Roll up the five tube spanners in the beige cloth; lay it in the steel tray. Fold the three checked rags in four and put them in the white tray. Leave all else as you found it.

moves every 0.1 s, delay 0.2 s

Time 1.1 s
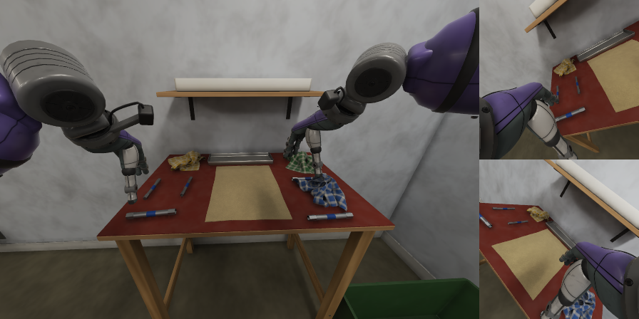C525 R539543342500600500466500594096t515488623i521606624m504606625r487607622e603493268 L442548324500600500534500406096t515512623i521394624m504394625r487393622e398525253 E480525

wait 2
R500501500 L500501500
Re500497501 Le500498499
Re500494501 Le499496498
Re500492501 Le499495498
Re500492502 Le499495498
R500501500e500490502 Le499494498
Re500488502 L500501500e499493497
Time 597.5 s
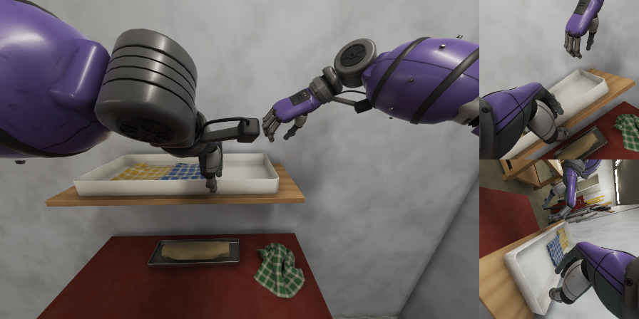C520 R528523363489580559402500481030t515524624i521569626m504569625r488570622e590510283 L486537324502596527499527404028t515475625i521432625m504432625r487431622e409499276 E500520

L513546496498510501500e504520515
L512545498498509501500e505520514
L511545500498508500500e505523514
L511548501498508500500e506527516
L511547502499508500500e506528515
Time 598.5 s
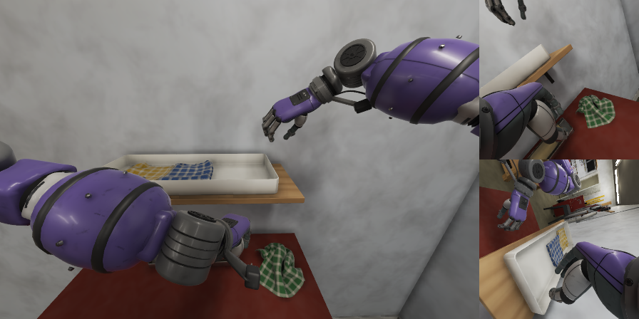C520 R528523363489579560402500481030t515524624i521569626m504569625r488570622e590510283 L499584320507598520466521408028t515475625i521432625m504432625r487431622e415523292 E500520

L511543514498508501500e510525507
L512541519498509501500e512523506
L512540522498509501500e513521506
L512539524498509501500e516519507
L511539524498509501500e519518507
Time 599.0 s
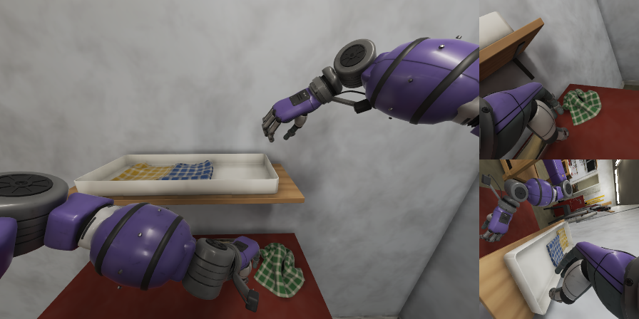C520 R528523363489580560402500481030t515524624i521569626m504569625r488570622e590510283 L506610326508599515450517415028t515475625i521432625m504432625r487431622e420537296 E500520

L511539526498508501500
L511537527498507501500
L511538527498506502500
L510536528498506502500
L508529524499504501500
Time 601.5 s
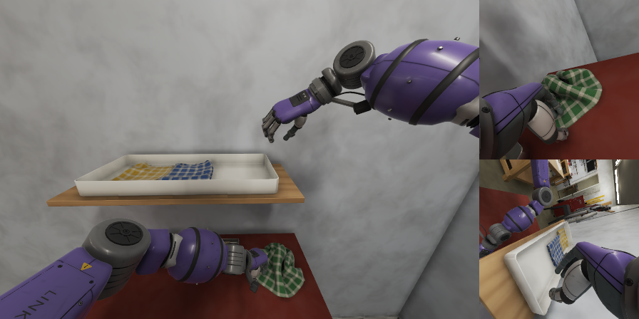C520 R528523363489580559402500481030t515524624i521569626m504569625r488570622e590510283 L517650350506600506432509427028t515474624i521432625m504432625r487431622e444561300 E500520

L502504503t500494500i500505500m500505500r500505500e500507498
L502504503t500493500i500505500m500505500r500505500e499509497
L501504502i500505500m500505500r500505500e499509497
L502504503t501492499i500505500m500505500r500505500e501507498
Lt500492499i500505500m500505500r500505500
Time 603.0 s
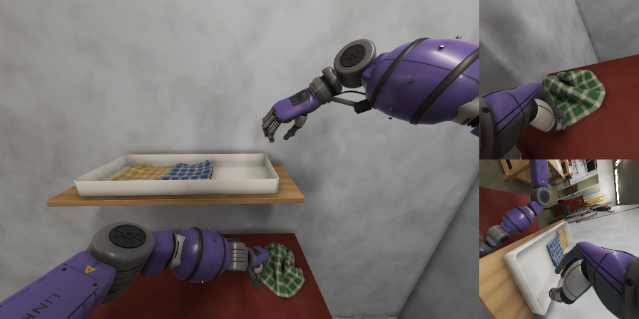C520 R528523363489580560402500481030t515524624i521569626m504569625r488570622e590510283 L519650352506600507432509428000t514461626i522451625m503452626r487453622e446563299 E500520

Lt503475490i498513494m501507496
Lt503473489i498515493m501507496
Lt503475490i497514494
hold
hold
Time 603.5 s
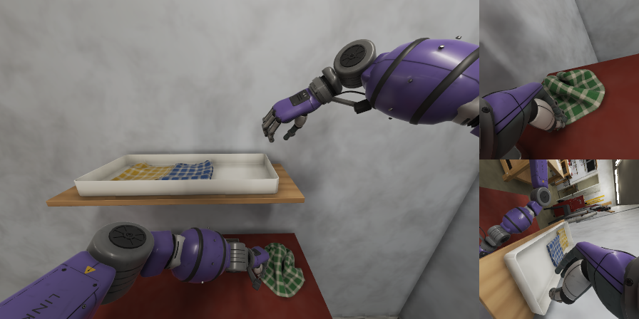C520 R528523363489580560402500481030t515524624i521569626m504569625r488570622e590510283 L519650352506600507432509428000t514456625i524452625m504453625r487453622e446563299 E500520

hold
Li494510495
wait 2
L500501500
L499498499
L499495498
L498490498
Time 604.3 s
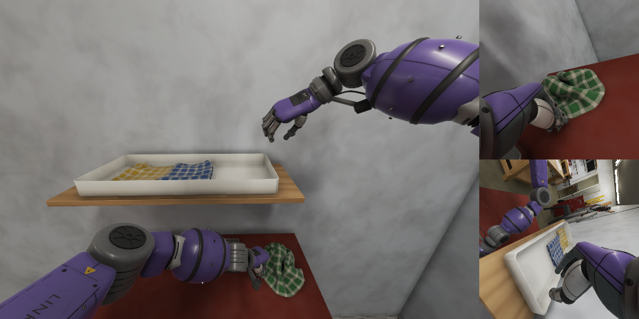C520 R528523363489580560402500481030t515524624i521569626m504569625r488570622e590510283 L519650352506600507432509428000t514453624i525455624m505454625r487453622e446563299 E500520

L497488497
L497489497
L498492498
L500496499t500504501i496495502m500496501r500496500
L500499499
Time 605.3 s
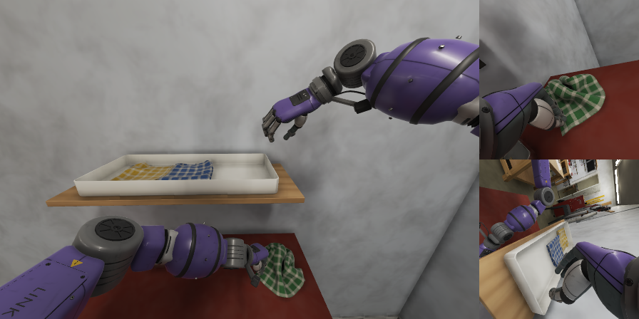C520 R528523363489580560402500481030t515524624i521569626m504569625r488570622e590510283 L517644350506600507432509427000t513453624i522450626m504451625r487449622e441560299 E500520

L500501501t500502500
Lt500501500
L500501500t500501500i501497501
Lm499497502
Li502497501
Lt499502500
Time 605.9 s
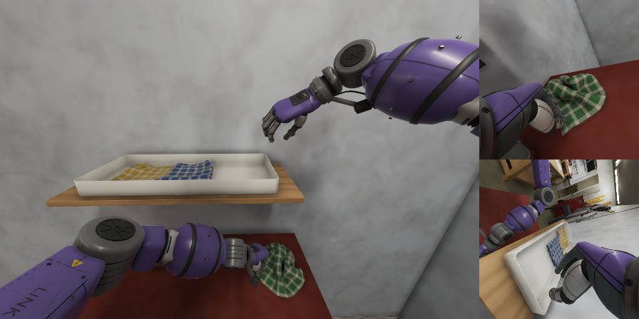C520 R528523363489580560402500481030t515524624i521569626m504569625r488570622e590510283 L517645350506600507432509428000t513454622i523452625m503451625r487449622e441560299 E500520

Li501497501
hold
hold
L500500500499500501500i501499500m499500499
Lt500505501i501496501m500496500r500496500
L501500501499501501500t499515502i501487502m500488501r500491500
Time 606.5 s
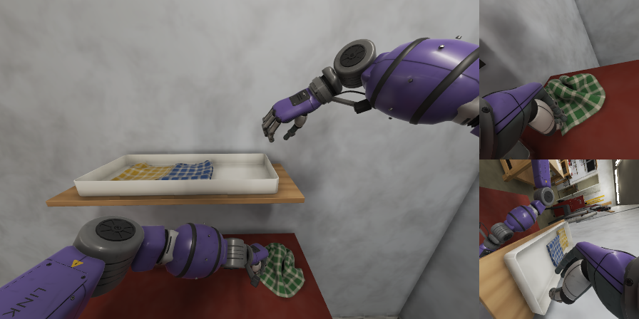C520 R528523363489580560402500481030t515524624i521569626m504569625r488570622e590510283 L517645350506600507432509427000t512455622i524449626m502448627r487449622e441560299 E500520

L501501501498501502500t500522501i500478502m500484501r500483500
L501501502498501502500i500480501m500485499r501489499e507497501
L500501502498501502500t501511500i500489498m501491499r501490500e504500500
L500501501497501502500t502504500i498495498m502496499r500494500e504501500
L501501501498501502500
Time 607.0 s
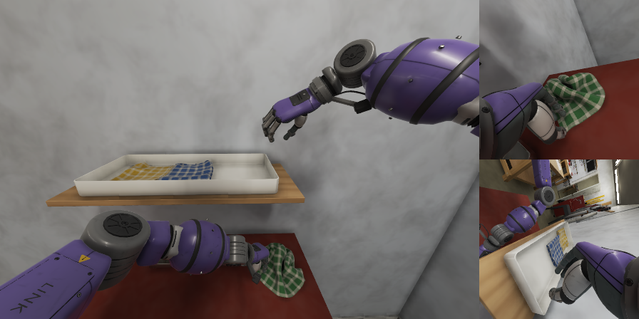C520 R528523363489580560402500481030t515524624i521569626m504569625r488570622e590510283 L518645351504600504431506428021t511471624i524436628m502435627r487438622e444557300 E500520

L501501501498501502500t502500501
L501503501i499500500e503504499
L501505502t501499501e501509498
L500508501e501512497
L501507501t501499500i499501499m501501499e502511497
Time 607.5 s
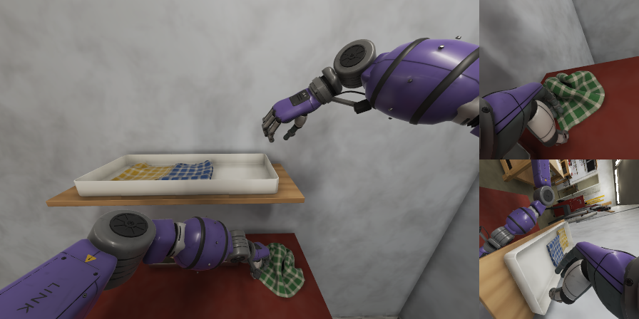C520 R528523363489580560402500481030t515524624i521569626m504569625r488570622e590510283 L518646352500600500429501429034t514478624i522428626m503429626r487429622e447558300 E500520

L501508500e502510497
L500508500e502508498
L500505500e502505499
Le501502500
L500501500
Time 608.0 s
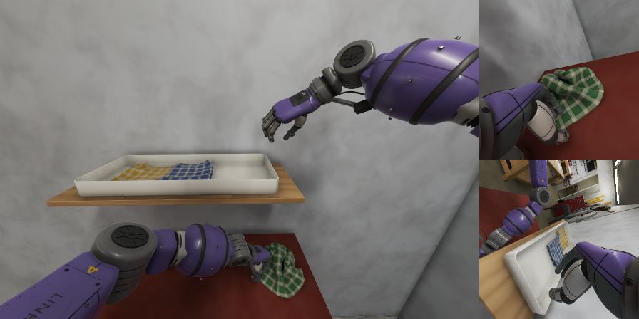C520 R528523363489580560402500481030t515524624i521569626m504569625r488570622e590510283 L518650352500600500429500429032t515477624i521430625m504430625r487429622e447563299 E500520

hold
hold
L500502501498500502500t500497500i500501500m500502500r500503500
L501502501497500503500t500495500i500504500m500504500r500505500
L501502501r500505500
Lt500496500m500504501r500505500
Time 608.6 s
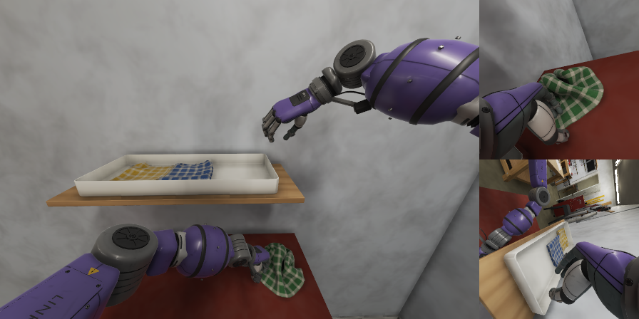C520 R528523363489580560402500481030t515524624i521569626m504569625r488570622e590510283 L518650352500600500429500429031t515477624i521430625m504431625r487430622e448564299 E500520

L500503500t500496500i500503500m500504500r500505500
L500503500t500496500i500503500m500504500r500505500
L500502500t500496500i500503500m500504500r500505500
L500502501t500496500i500503501m500504501r500505500
L501502501t500496500i500503500m500504500r500505500
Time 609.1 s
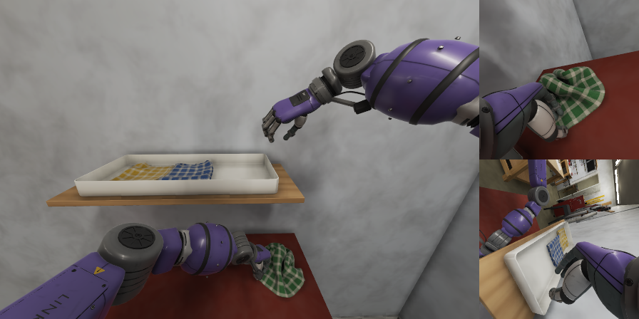C520 R528523363489580559402500481030t515524624i521569626m504569625r488570622e590510283 L519650353498600498429498429020t515470624i521434625m504436625r487437622e450563299 E500520

Lt500496500i500504500m499504500r500505500
L500502500t500495500i500505500m500505500r500505500
L500502501t499495500r500505500
Lt499495500i500504500m500505500r500506500
Lt499495500i500505500m500505500r500506500
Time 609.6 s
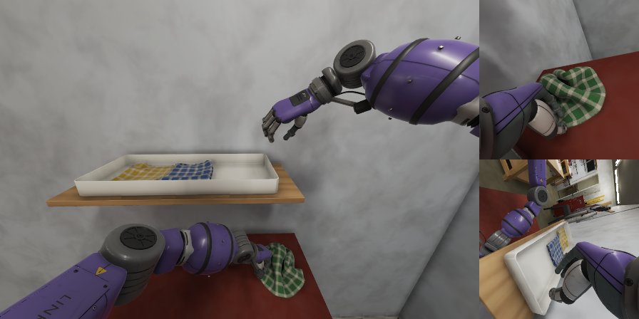C520 R528523363489580560402500481030t515524624i521569626m504569625r488570622e590510283 L519650353498600498429497429008t516465625i521440625m504443625r487446622e451564299 E500520

Lt500495500m500505500
Lt500494500i500505500m500505500
L499502499t500493499i500506499m500506499
Lt499497499i500506499m500501499
Li500507499
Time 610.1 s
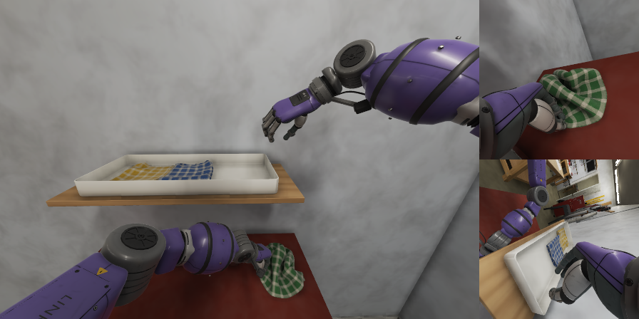C520 R528523363489580560402500481030t515524624i521569626m504569625r488570622e590510283 L519650354498600498429497429000t516460626i521445626m504448626r487453622e451564299 E500520

Lt500496498i500505499m500502499
Lt500487496i500505498m500505499
L499501500t501479492i499508496m501507497
L499498499t502473489i499511494m501508496
L498493498
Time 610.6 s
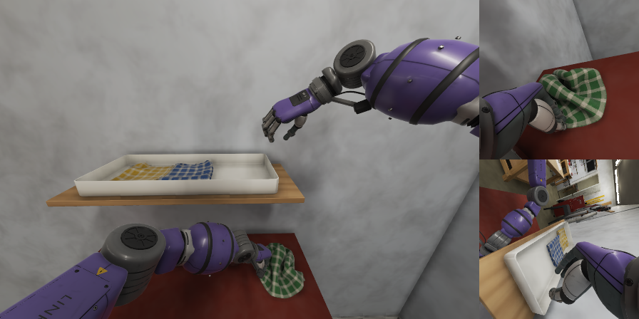C520 R528523363489580560402500481030t515524624i521569626m504569625r488570622e590510283 L519650353498600498429497429000t515461626i521450626m504449626r487453622e451564299 E500520

L497488497501499499500i499510496
L497484496502498498500i498510496
L496484494502498498500
L496484494502498498500
L495485493502498498500
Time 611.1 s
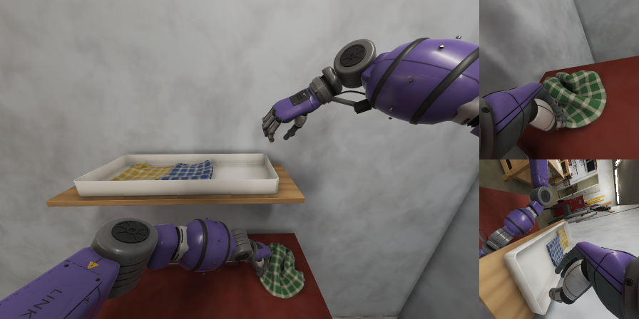C520 R528523363489580560402500481030t515524624i521569626m504569625r488570622e590510283 L518646352499600499430499428000t515457625i522450625m504449626r487453622e447560300 E500520

L496486494502498498500
L497489495502498498500
L498492496
hold
hold
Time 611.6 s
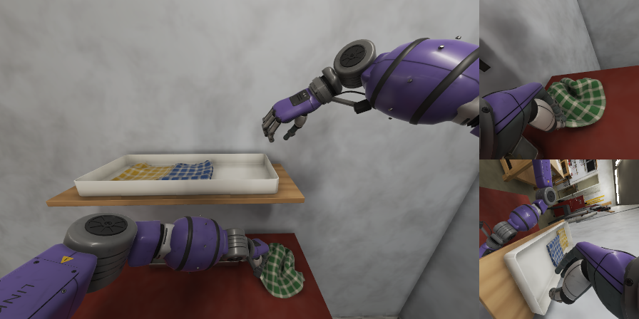C520 R528523363489580560402500481030t515524624i521569626m504569625r488570622e590510283 L517638349503600503433504426000t515457625i522450625m504449626r487453622e438558300 E500520

hold
L499495494501498499500
L499488486501497499500e487497498
L498480478502495498500e482495497
L498474472503494498500
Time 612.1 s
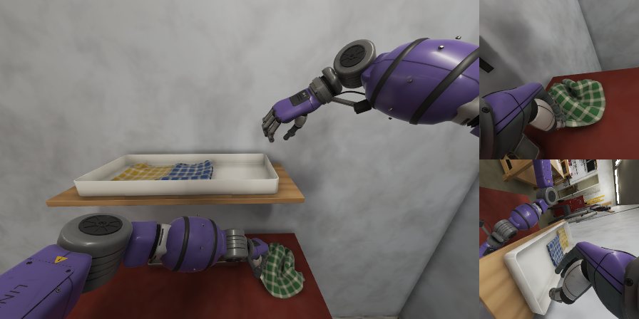C520 R528523363489580559402500481030t515524624i521569626m504569625r488570622e590510283 L516636348503600504434505425000t515457625i522450625m504449626r487453622e436558299 E500520

L497471470503493498500
L497471471503493498500
L497469473502492498500
L496468475501492499500e490489499
L494466480500492500500e494484501
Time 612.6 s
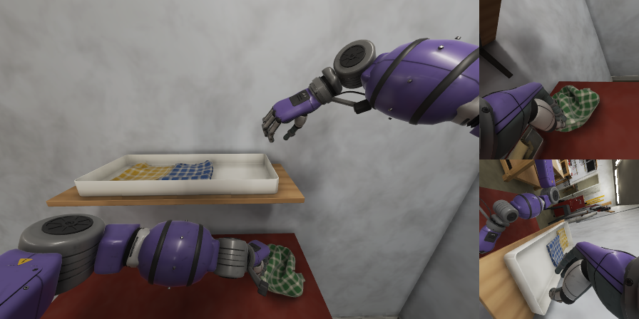C520 R528523363489580559402500481030t515524624i521569626m504569625r488570622e590510283 L515625336506599509442511419000t515457625i522450625m504449626r487453622e426556297 E500520

L493464483500491500500e495482502
L491463486499490500500e497480502
L490462489498490501500
L490461490498490501500
L490461490498491501500
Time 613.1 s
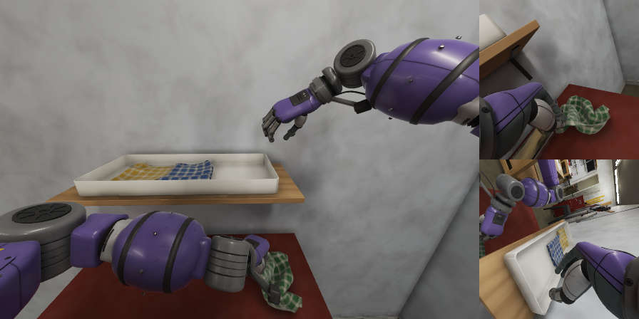C520 R528523363489580559402500481030t515524624i521569626m504569625r488570622e590510283 L512605324507599512457514411000t515457625i522450625m504449626r487453622e422548297 E500520

L490461491498491501500e500474500
L489461494498491501500
L488460497497492501500
L487461500497493501500
L486460502497493501500
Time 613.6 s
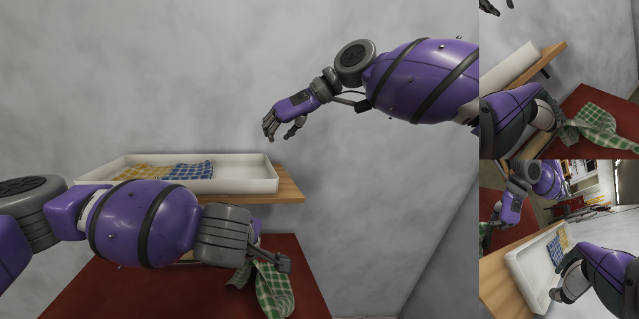C520 R528523363489580560402500481030t515524624i521569626m504569625r488570622e590510283 L506584320504599510473511404000t515457624i522450625m504449626r487453622e421536297 E500520

L486461504498493501500e494476494
L486460505498494501500e494476493
L485460505497494501500e494476492
L485460505497494501500
L485461505498494501500
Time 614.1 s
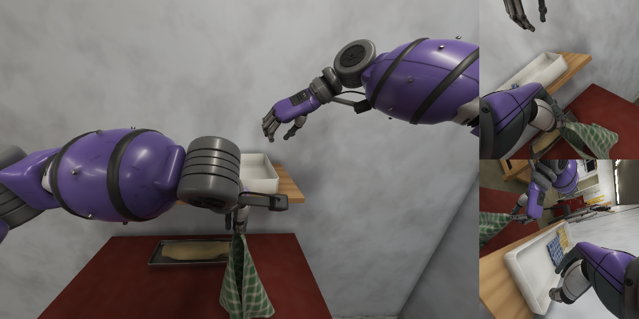C520 R528523363489580560402500481030t515524624i521569626m504569625r488570622e590510283 L499564320501600506485506401000t515457624i522450625m504449626r487453622e418524294 E500520

L486461505498494500500
L486463504497494500500
L488469503498495500500
L491477503499496501500
L495488502
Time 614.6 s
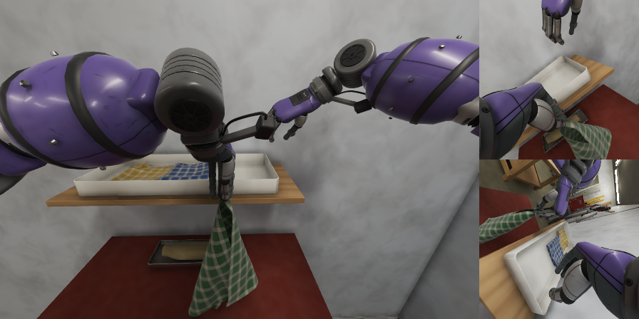C520 R528523363489580560402500481030t515524624i521569626m504569625r488570622e590510283 L492545322501600502495502400000t515457624i522450625m504449626r487453622e416514290 E500520

hold
hold
hold
hold
B496500500
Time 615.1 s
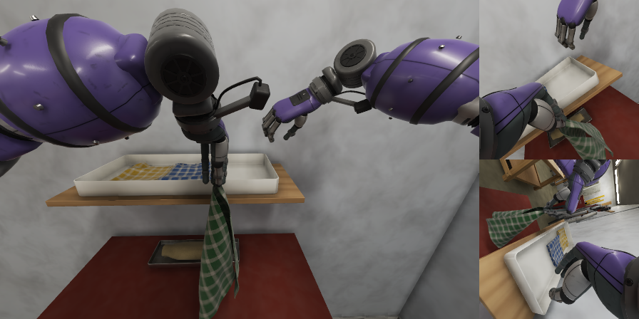C520 R528523363489580559402500481030t515524624i521569626m504569625r488570622e590510283 L488537323500600500499500400000t515457624i522450625m504449626r487453622e416511289 E500520

B486502500
B474504500
B461506499
B451507499
B444508499
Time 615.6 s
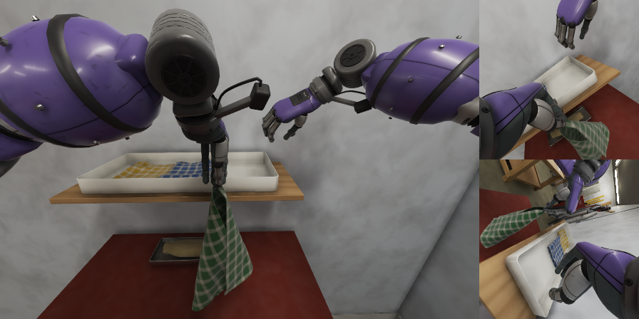C520 R528523363489580559402500481030t515524624i521569626m504569625r488570622e589510281 L488537323500600500499500400000t515457624i522450625m504449626r487453622e416511287 E500520

B438509499
B435509499
B433509499
B433510499
B437509499
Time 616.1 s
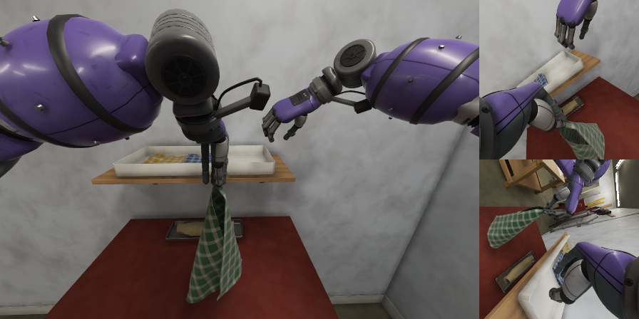C520 R528523363489580559402500481030t515524624i521569626m504569625r488570622e590510283 L488537323500600500499500400000t515457624i522450625m504449626r487453622e416511289 E500520

B440509499
B448507499
B457506499
B468505499
B480503500
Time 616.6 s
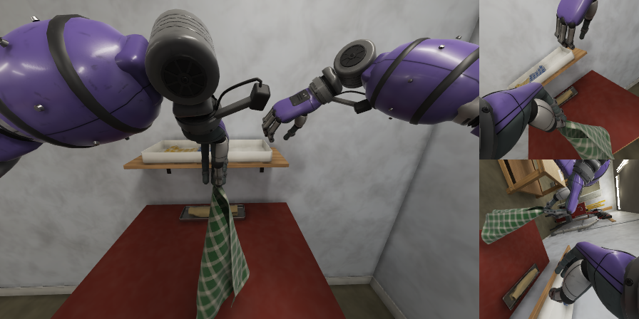C520 R528523363489579560402500481030t515524624i521569626m504569625r488570622e590510284 L488537323500600500499500400000t515457624i522450625m504449626r487453622e417512290 E500520

hold
hold
hold
hold
L500499498
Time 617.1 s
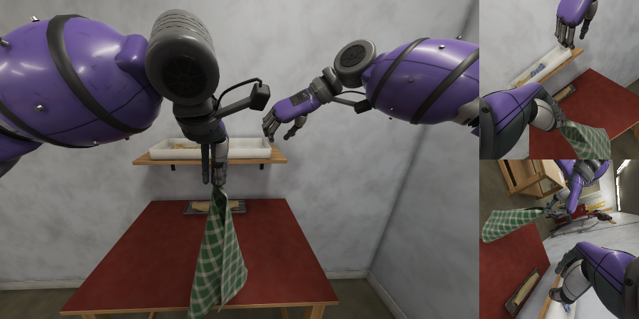C520 R528523363489579560402500481030t515524624i521569626m504569625r488570622e590510283 L488537323500600501499501400000t515457624i522450625m504449626r487453622e417511289 E500520

hold
hold
hold
hold
E500507
